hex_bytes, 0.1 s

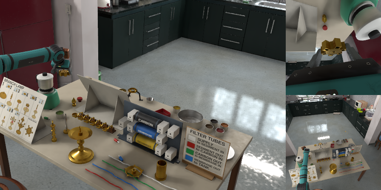R -484 885 1982, 6 82 57, -99 0 11, 74. Base. Camera 1173, 2 46 89, 100 -5 0

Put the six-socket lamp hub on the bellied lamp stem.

8D975576A88D7FE8C56B8800800800
